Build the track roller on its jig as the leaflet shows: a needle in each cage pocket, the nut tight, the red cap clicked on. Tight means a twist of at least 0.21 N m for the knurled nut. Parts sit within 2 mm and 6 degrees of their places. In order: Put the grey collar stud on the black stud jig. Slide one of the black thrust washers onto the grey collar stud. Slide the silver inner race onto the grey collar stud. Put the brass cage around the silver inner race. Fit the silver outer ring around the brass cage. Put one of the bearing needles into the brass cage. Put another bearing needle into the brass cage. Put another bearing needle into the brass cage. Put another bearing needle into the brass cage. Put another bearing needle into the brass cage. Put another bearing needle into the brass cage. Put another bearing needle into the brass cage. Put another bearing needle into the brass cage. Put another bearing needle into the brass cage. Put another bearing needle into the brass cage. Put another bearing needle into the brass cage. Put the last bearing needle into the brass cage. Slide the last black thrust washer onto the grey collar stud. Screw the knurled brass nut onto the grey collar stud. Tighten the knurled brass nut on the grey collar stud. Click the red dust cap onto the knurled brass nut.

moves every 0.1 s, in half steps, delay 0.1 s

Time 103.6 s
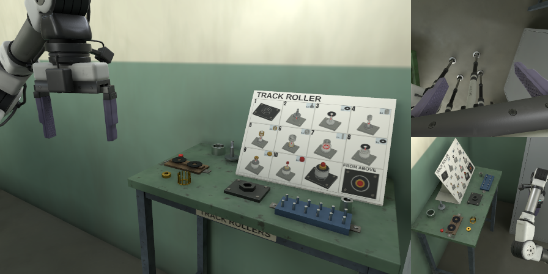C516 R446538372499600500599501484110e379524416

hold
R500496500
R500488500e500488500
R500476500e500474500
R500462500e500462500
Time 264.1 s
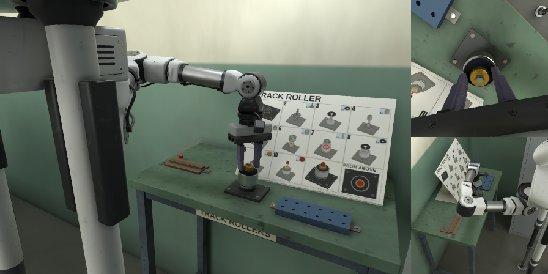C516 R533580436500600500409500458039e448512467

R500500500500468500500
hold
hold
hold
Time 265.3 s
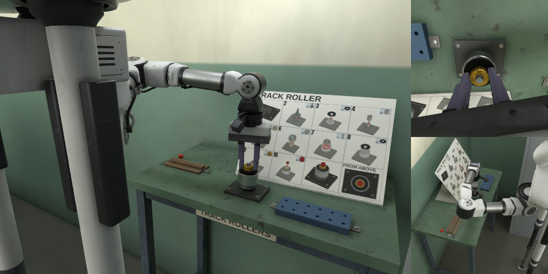C516 R533580436500600500405500531029e448516468

R500500500500626500500
R500500500502626501500
R500500500502626501500e505526504
R500500500502626501500
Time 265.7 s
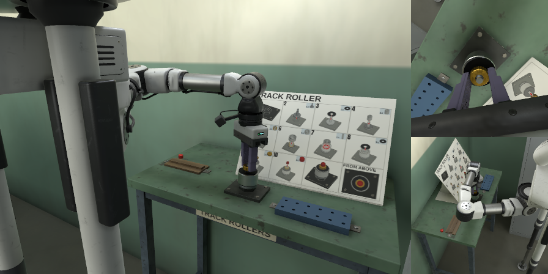C516 R533580436500600500476500597029e448522469

R500500500502626501500
R500500500502626501500
R500500500503626500500
R499500502503628500500e497524503
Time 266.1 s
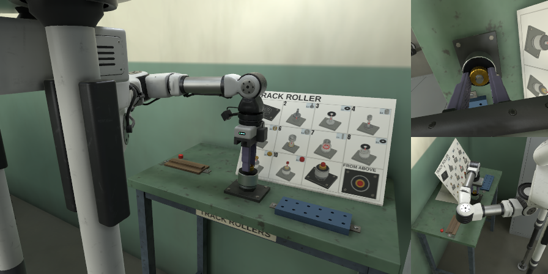C516 R533580435500600500560500580029e449526470

R499500502503628500500
R500500500502626501500
R500500500502626501500
R500500500500626500500
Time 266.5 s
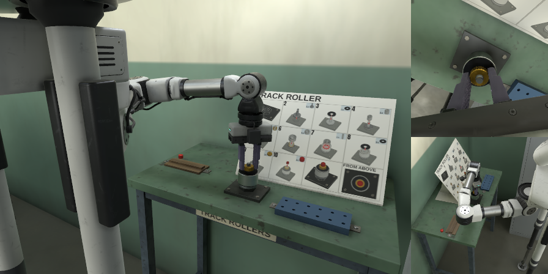C516 R533580435500600500600500503029e449530470

R499500502500626500500e499524502
R499500502503626500500
R499500502503626500500
R499500502502626501500
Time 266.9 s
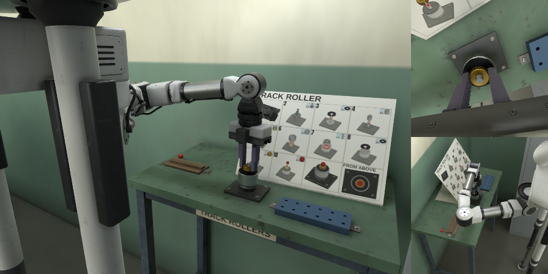C516 R533580435500600500565500424029e449534470

R499500502502618501500
R500500500502578501500
hold
hold
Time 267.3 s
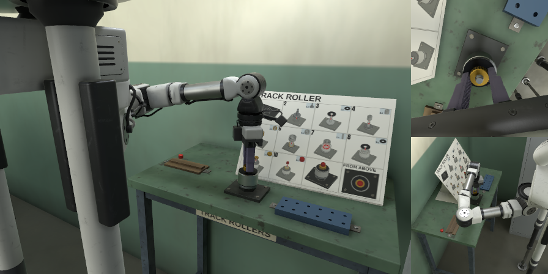C516 R533580436500600500505500400029e449536470

hold
R499500502500500500510
hold
hold
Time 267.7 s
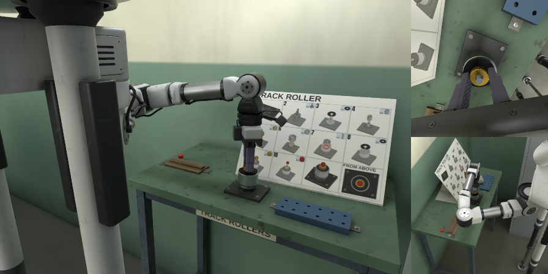C516 R533580436500600499503499400029e449536470

hold
hold
hold
R501500498500474500500
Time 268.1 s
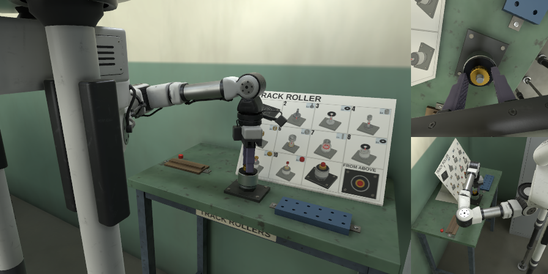C516 R533580436500600500503500400039e449536470

R501500498500426500500e503496500
R500500500500390500500
R500500500498376499500
R500498500498374499500
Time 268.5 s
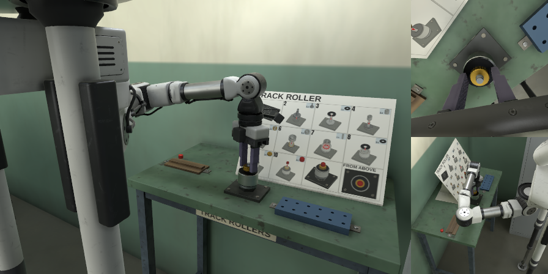C516 R533581436500600500554500416039e449535470

R500498500498374499500
R500500500500374500500e500490500
R500502500498374499500
R501502498498374499500
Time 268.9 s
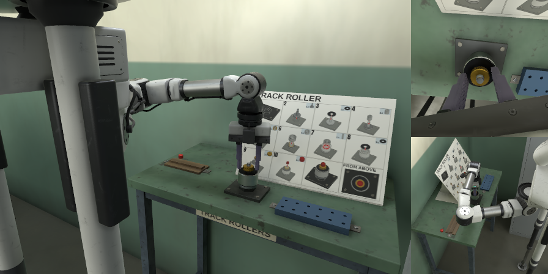C516 R533580436500600501599500490039e449532470

R500500500498374499500
R500498500497374500500
R500498500497372500500
R500500500498374499500
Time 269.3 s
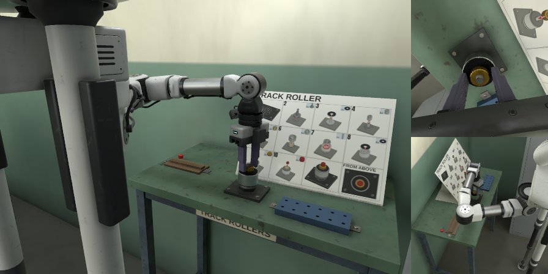C516 R533580436500600500570500571039e449529470

R502500501500374500500
R500500500498374499500
R500500500498374499500
R500500500498374499500
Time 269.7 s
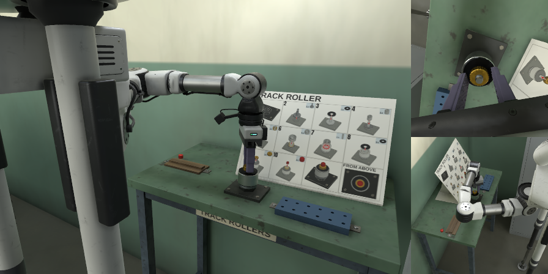C516 R533580436500600500488500599039e448524469

R500500500500374500500e500480497
R500500500500374500500
R500500500498374499500
R500500500498374499500
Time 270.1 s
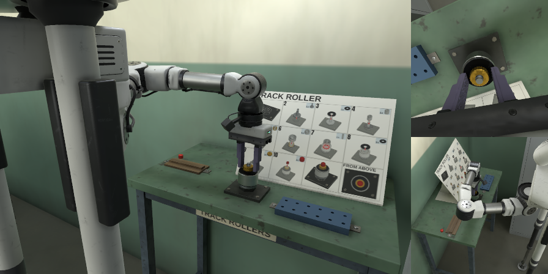C516 R533580436500600500415500553039e448519469

R500500500498374499500
R500500500498374499500
R498500499497374500500
R498500499499400502478
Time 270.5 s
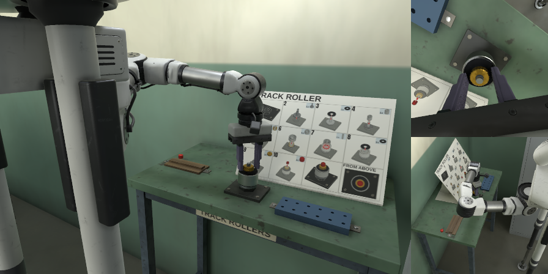C516 R533580436501600500405501468039e448513467

R500500500500448500500
R502500501500484500500
hold
hold
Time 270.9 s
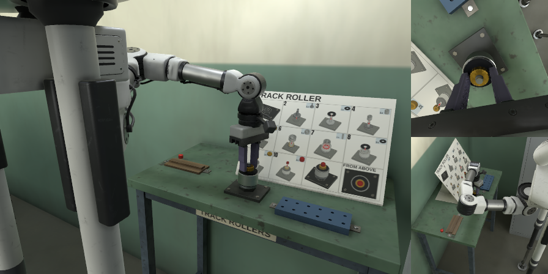C516 R533580436500600500422500437029e448509466

hold
R500500500500528500500e499514504
R500500500500574500500
R500500500500612500500
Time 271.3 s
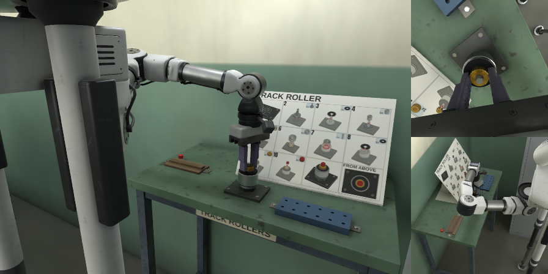C516 R533580436500600500415500448029e448510466

R500500500502624501500
R500500500503626500500e502534507
R500500500503626500500
R500500500500626500500
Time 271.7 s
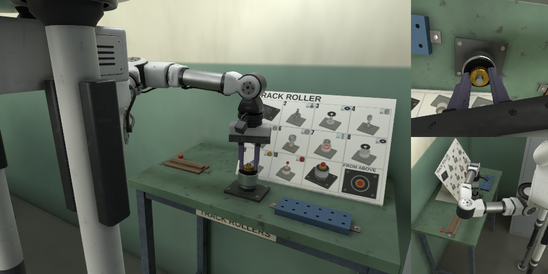C516 R533581436500600500405500532029e448516468

R500500500500626500500
R500500500502626501500
R500500500502626501500e500528506
R500500500502626501500
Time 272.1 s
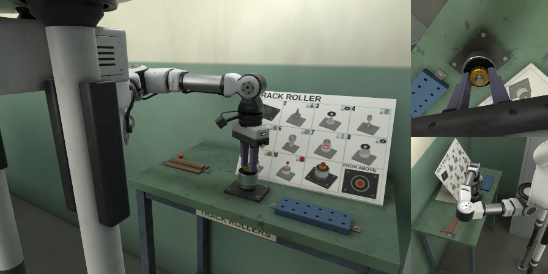C516 R533581436500600500465500594029e448522469

R500500500502628501500
R500500500503628500500
R500500500503626500500
R500500500503626500500e500524503
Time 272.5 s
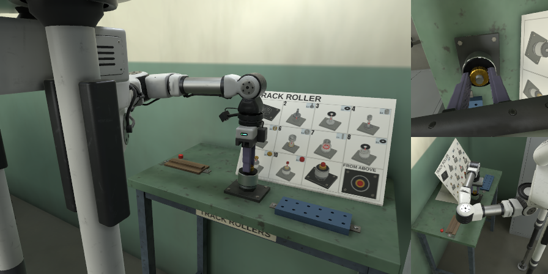C516 R533581436500600500542500591029e448527470

R500500500502626501500
R500500500502626501500
R500500500501626498500
R499500502501626498500
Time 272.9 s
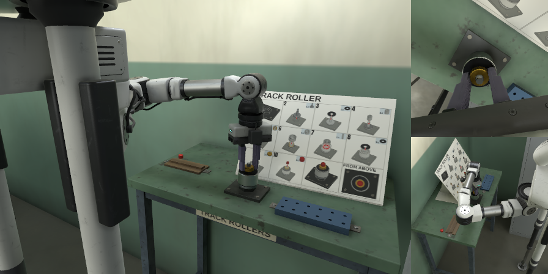C516 R533581435500600500599500514029e449531470

R499500502503626500500e503516500
R500500500502626501500
R500500500502626501500
R499500502502626501500
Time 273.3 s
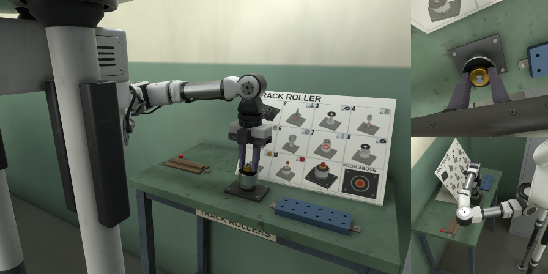C516 R533581435500600500580500440029e449534470

R499500502502628501500e502516501
R499500502502600501500
R499500502503552500500
hold
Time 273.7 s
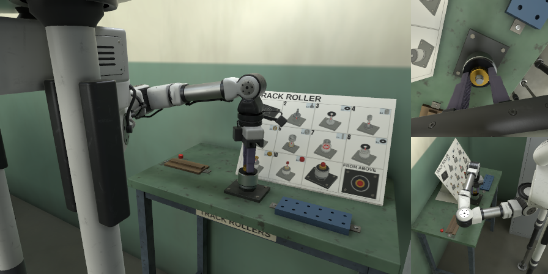C516 R533581435500600500509500400029e450537470

hold
hold
R499500502500500500510
hold
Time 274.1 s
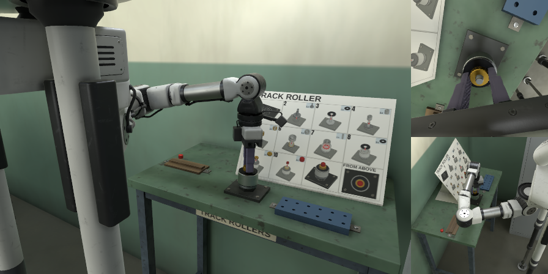C516 R533581435500600500502500400029e449537470

hold
hold
R500500500
hold
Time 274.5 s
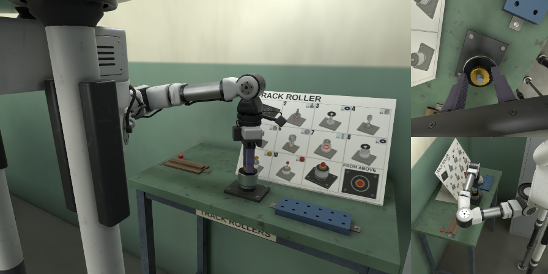C516 R533581436500600500502500400039e449537470

R501500498500472500500
R500500500500426500500
R500500500500390500500
R500500500498376499500
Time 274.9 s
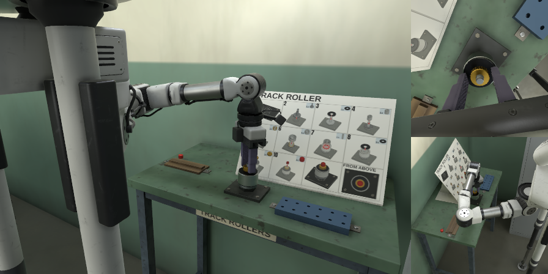C516 R533581436500600500525500403039e449536470

R501500498498374499500
R500500500497374500500
R500500500497374500500e497490500
R500500500498372499500
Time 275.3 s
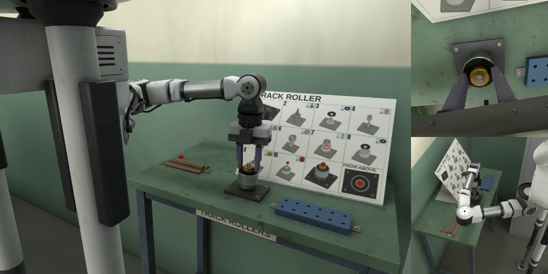C516 R533581436500600500595500468039e449532470

R500500500498374499500
R500500500500374500500
R500498500498374499500
R501498498498374499500
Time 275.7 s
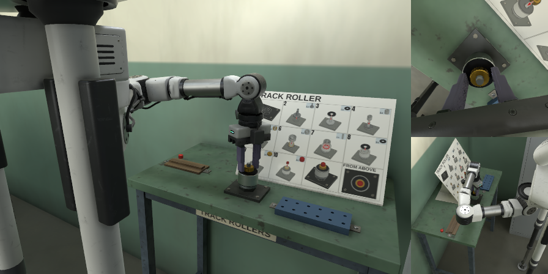C516 R533581436500600501584500554039e449530470

R500500500498374499500
R502500501498374499500e503486497
R500500500498374499500
R500500500498374499500
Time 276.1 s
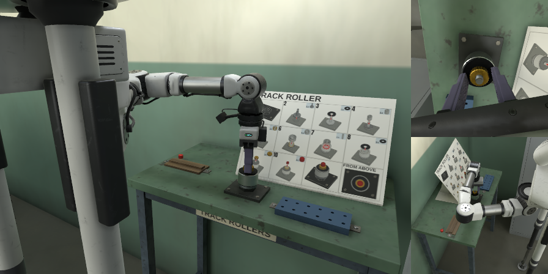C516 R533581436500600500511500599039e448526470

R500500500498374499500
R500500500497374500500
R500500500497374500500
R500500500500374500500
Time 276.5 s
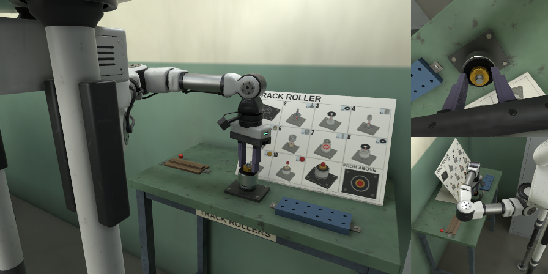C516 R533581436500600500429500571039e448521469

R500500500500374500500e498476496
R500500500498374499500
R499500502498400499478
R497500500500448500500
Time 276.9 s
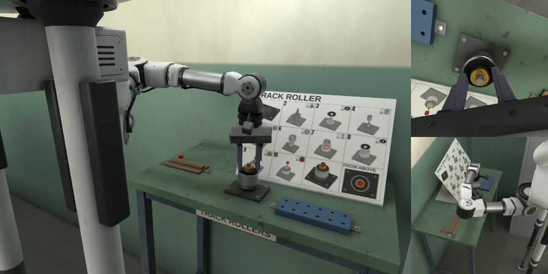C516 R533581436500600500400500491039e448516468

R498500499500484500500
hold
R500500500
hold
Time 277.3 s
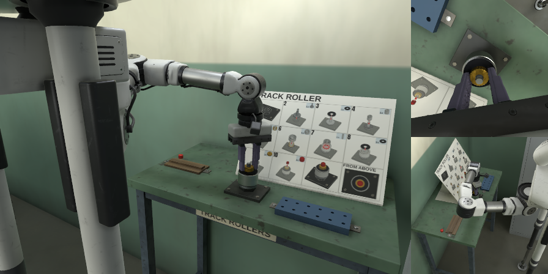C516 R533581436500600500403500477028e447514467

R500500500500528500500
R500500500500574500500
R500500500502612501500e502530507
R500500500502624501500
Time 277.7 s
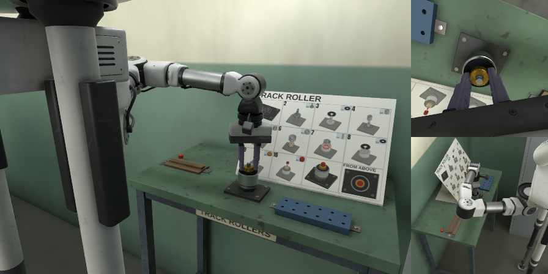C516 R533581436500600500401500510028e448516468

R500500500502626501500
R500500500502626501500
R500500500502626501500
R500500500502626501500e500530506
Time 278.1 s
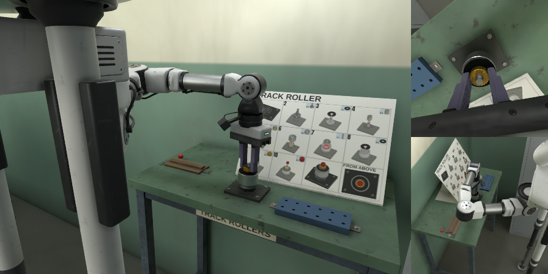C516 R533581436500600500445500584028e448521469

R500500500502626501500
R500500500502626501500
R500500500503626500500
R499500502503628500500
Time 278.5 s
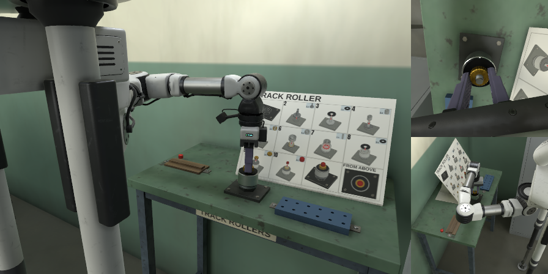C516 R533581435500600500531500595028e449526470

R499500502501610498500
R499500502500578500500
R500500500502554501500
R500500500503546500500e502512501
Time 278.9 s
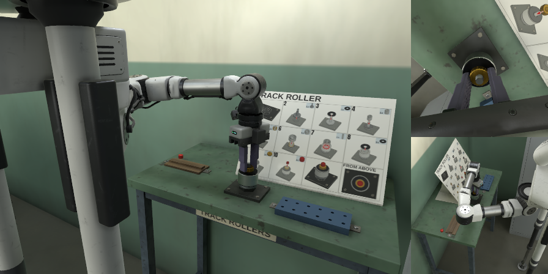C516 R533581435500600499584500554028e448529470

R499500502501544498500
R499500502500544500500
R500500500500544500500
R500500500502544501500
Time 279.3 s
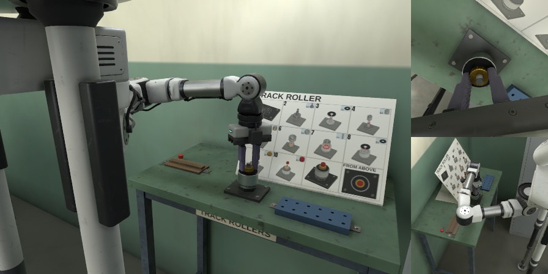C516 R533581435500600500597500525028e449531470

R500500500500544500500
R499500502500544500500
R499500502501542498500
R499500502501542498500
